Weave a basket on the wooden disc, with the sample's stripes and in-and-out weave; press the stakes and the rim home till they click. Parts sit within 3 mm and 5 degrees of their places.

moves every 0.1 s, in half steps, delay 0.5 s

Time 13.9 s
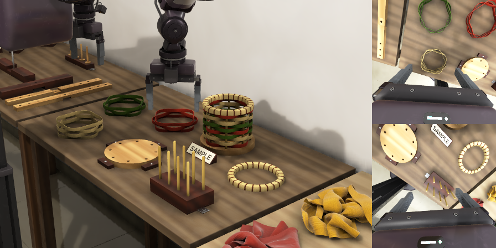C522 R489645627500600500599500488110e506547562 L416645734500600500580500440110e350548749

E486496
E462488
E438481
E431479
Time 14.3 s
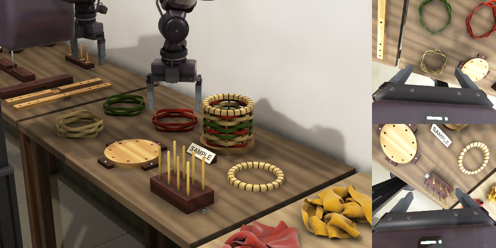C522 R489645627500600500599500488110e506547562 L416645735500600500580500440110e350548749

E447484
hold
hold
hold
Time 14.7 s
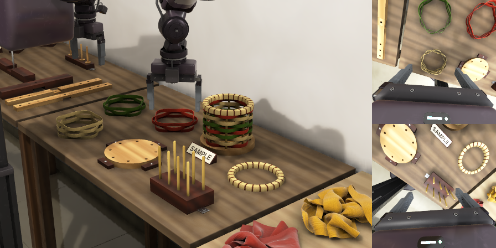C522 R489645628500600500599500488110e506547562 L416646735500600500580500440110e350548749

hold
hold
hold
R498498499500500500460
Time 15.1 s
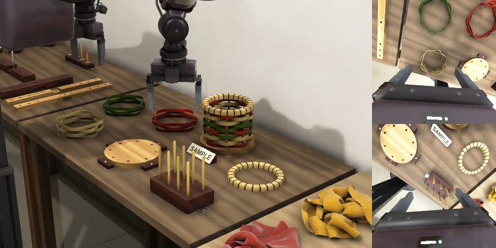C522 R489645627500600500599500488110e506547562 L416645735500600500580500440110e350548749

R498498499500500500460
R498500499500500500460
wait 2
R498498499500500500460
R498498499500500500460
R500498497500500500460
R500500497500500500464
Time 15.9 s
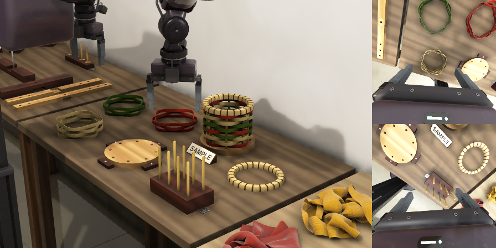C522 R489646628500600500599500488101e506547562 L416645735500600500580500440110e350548749

hold
hold
hold
hold
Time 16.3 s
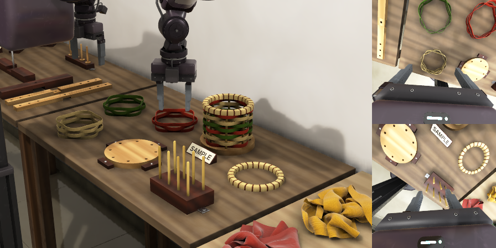C522 R489645628500600500599500488044e506547562 L416645735500600500580500440110e350548749

R497514498
R497538498
R498564496
R497586495
R497598495e509538530
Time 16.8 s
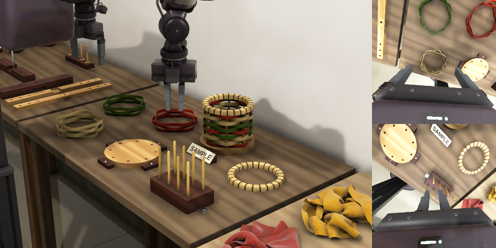C522 R489646628500600500599500488022e506547562 L416645735500600500580500440110e350548749

R498600496501498498500e505550527
R500596497e500558523
R498590496
R498570499
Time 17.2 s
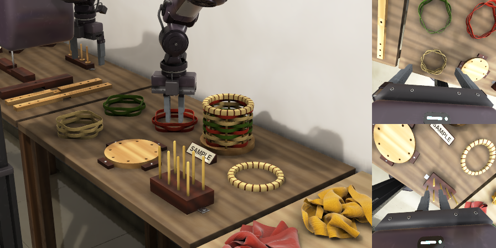C522 R488659627499600500599500488022e507553566 L416645735500600500580500440110e350548749

R498548499
R498526499
R498508499
hold
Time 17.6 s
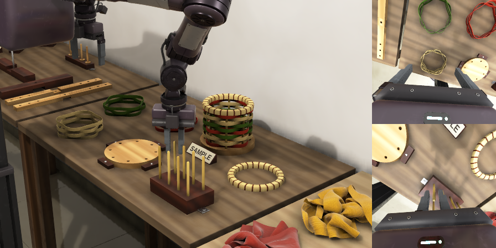C522 R488681627500600500599500489022e508565572 L416646735500600500580500440110e350549749

R498498499500500500478
hold
hold
hold
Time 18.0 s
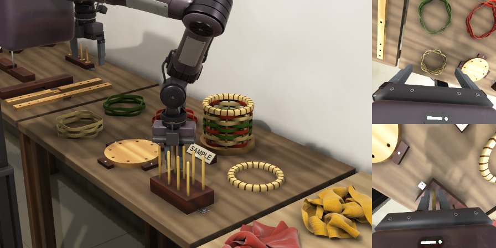C522 R488688627500600500599500489022e508568574 L416645735500600500580500440110e350549749

hold
hold
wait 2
R498476499
R498450499
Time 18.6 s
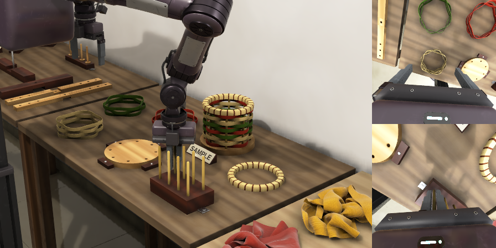C522 R488688627500600500599500489006e508568574 L416645735500600500580500440110e350549749

R498424499e503460477
R495410503e503456480
R480426522e507472508
R467454542e512490546
R452478567e514508582
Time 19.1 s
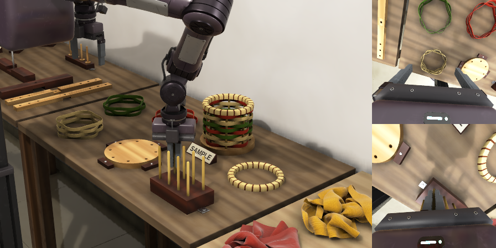C522 R488683627500600500599500489006e508566572 L416646735500600500580500440110e350549749

R441492581e511516603
R436498584e500520612
R434500583e492522611
R434498583e483518609
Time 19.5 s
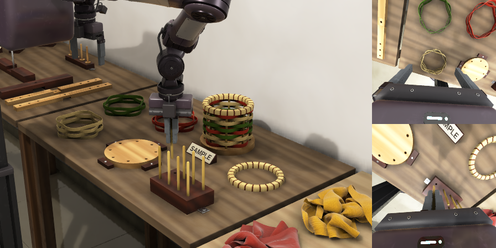C522 R485668632500600500599500489006e509560573 L416645734500600500580500440110e350548749

R436498582
R437498583
R437500583
R437500583
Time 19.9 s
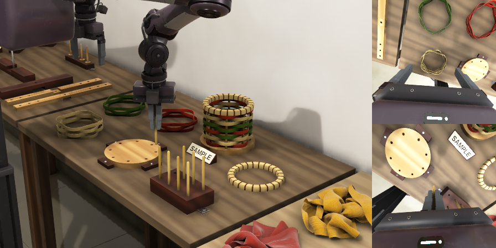C522 R471667651500600499599500489006e509564597 L416646735500600500580500440110e350548749

R441500581e449508584
R447510570
R457522558
R471544533
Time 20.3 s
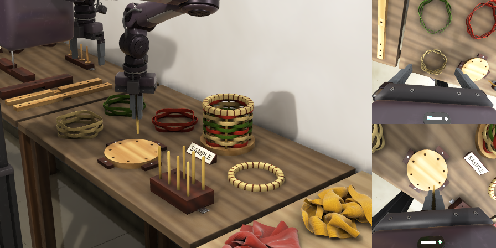C522 R457667670500600499599500489006e502568619 L416646735500600500580500440110e350548749

R489560511
R500550500
R502530497503500500500
R501512496
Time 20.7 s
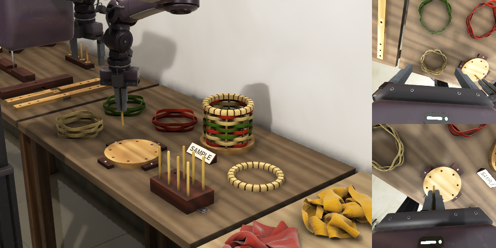C522 R445669686500600499599500489006e490572636 L416646735500600500580500440110e350549749

R500502497
hold
hold
hold
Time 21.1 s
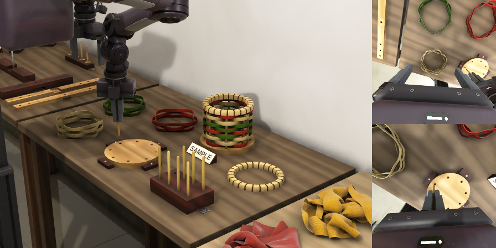C522 R444680688500600500599500489006e486578637 L416645735500600500580500440110e350548749

hold
R501498496
R501498496
hold
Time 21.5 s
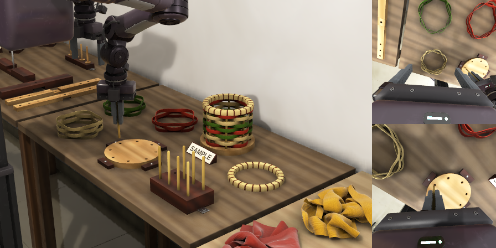C522 R444680688500600500599500489006e486578637 L416646735500600500580500440110e350548749

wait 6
R502508494
R503518492
R502522494
R500520497
R500522497e489506507
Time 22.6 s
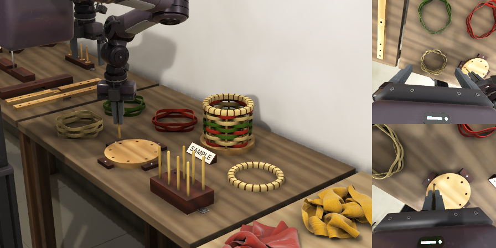C522 R444680688500600500599500489006e486578637 L416646735500600500580500440110e350548749

R501526496
R501524493
R501518493
R502522491497500500500
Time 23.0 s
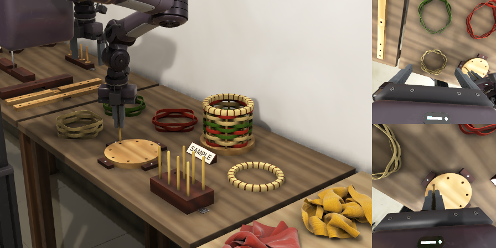C522 R444684687500600500599500489006e485580637 L416646735500600500580500440110e350548749

R500528490
R501530488
R501530488497500500516
R501528488
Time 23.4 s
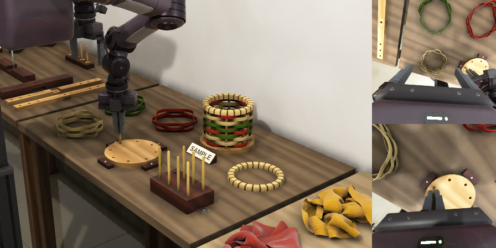C522 R444688687500600500599500489006e484581637 L416645735500600500580500440110e350548750

R501528488
hold
hold
hold
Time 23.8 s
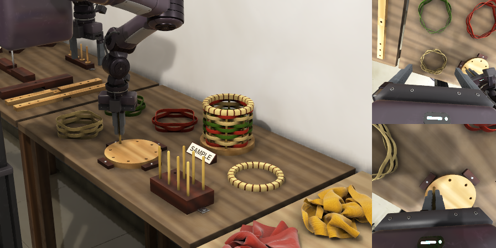C522 R444689687500600500599500489006e484582637 L416646735500600500580500440110e350548750

hold
hold
R500506497500500500500
R498482503
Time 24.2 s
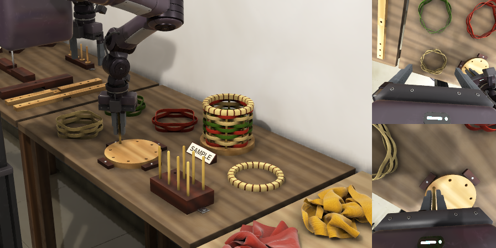C522 R444689687500600500599500489022e483582637 L416646734500600500580500440110e350548750

R496446505
R497412498e523456500
R500400490501502498500e527446498
R503402487e528444494
R514424470500502500500e531444486
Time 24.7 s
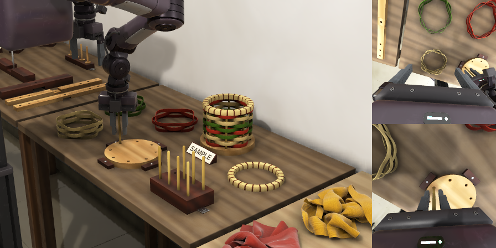C522 R444688688500600499599500489022e484582637 L416646735500600500580500440110e350549750

R527452447500506500500e540450468
R538476423500510500500e549470444
R545492408499512502500
R548500400499512502500
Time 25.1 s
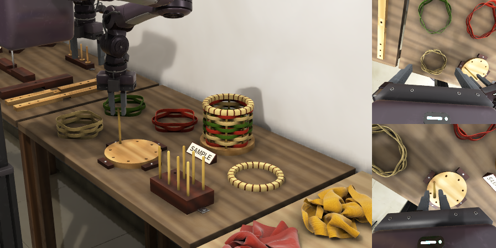C522 R444668687500600500599500488022e490571636 L416645735500600500580500440110e350548749

R547500402500512500500
R546500404500512500500e534488405
R546500404498514499500e530482401
R546500404498514499500e523488391
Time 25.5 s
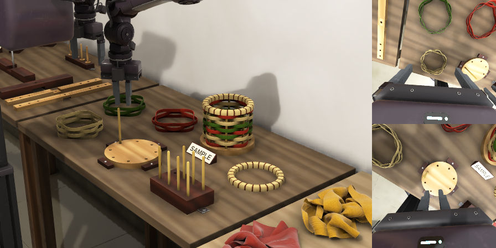C522 R452661672500600500598500482022e501563624 L416646735500600500580500440110e350549749

R546500404500512500500e514496373
R548498400500512500500
R547500402500512500500
R543508414500512500500
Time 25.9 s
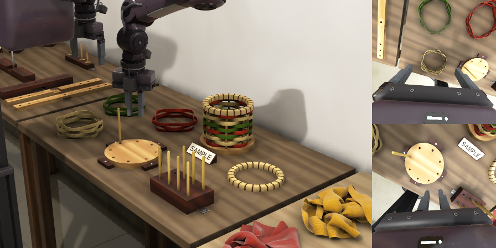C522 R463661651500600500596500472022e509561602 L416645735500600500580500440110e350548749

R534522428498510499500
R520552455498506499500
R510580480e499526502
R505592494e505534529
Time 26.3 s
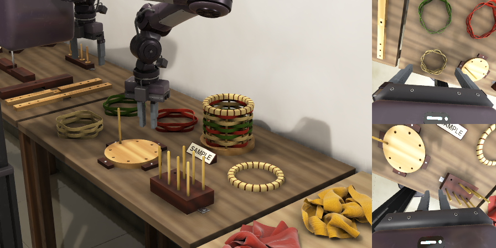C522 R473661630500600501593500463022e509559573 L416645735500600500580500440110e350548749

R500588500e506538535
R497568500
R497544498
R498522499e496518502
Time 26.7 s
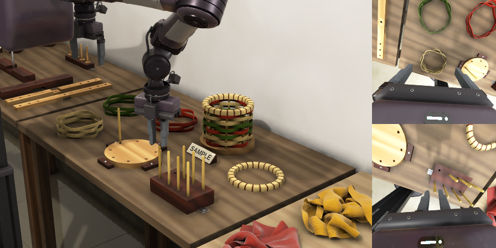C522 R479672619500600500591500458022e505562562 L416645734500600500580500440110e350548749

R498506499
hold
R500498500500500500478
hold
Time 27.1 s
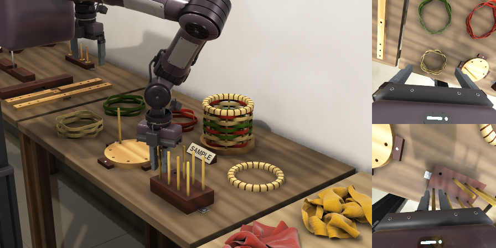C522 R479687619500600500591500458022e506569568 L416646735500600500580500440110e350548749

hold
R498500499
hold
hold
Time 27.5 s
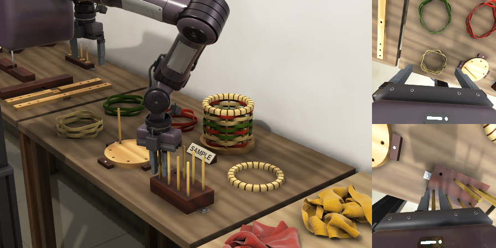C522 R479688619500600500591500458022e505570567 L416645735500600500580500440110e350548749

hold
hold
hold
R500476497
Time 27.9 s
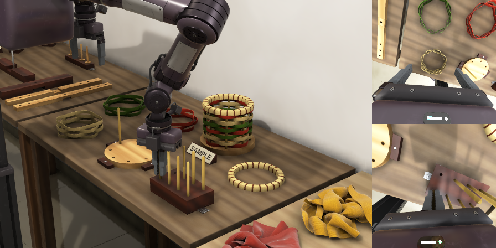C522 R479688619500600500591500458005e505570567 L416645735500600500580500440110e350548749

R500448497
R498424499
R496412505e502462481
R489426527e512472517
R483454553e521492557
R475478580e524508595
R470492596500500500500e518516616
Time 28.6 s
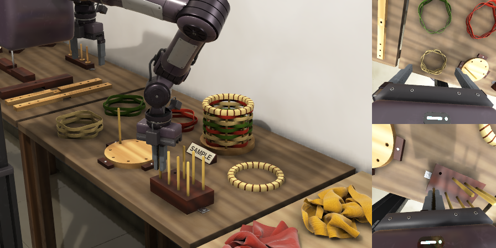C522 R479681619500600500591500458005e505566563 L416646735500600500580500440110e350548749

R466498601e508518619
R466500601e497518617
R467498599
R467498599
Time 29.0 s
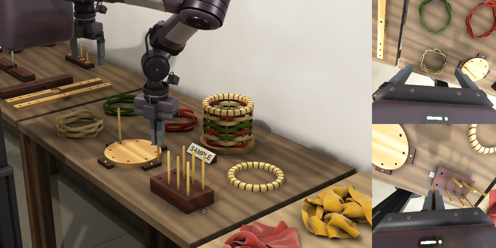C522 R476667627500600500591500458006e508563573 L416645734500600500580500440110e350548749

R467498599
R469500598
R470500599e461504591
R470500596
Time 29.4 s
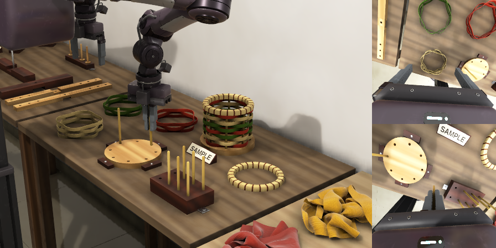C522 R470667650500600500591500458006e508567599 L416646735500600500580500440110e350548749

R474510584
R479526565
R489548537
R496562512
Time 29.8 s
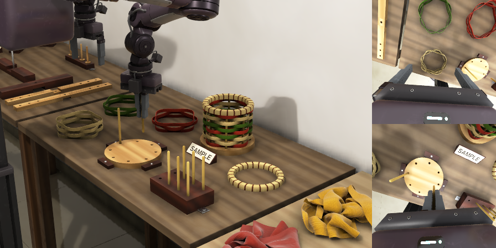C522 R463667673500600499591500458006e501570621 L416646735500600500580500440110e350548749

R500552500
R501530496
R500512497
hold
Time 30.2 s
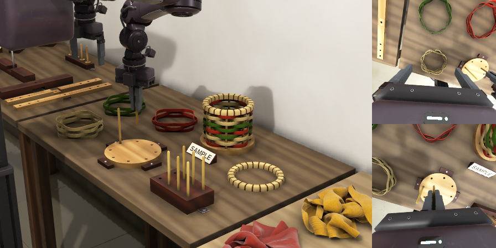C522 R457671691500600499591500458006e491574633 L416646735500600500580500440110e350548749

hold
hold
R499504494
R501512493e495500506
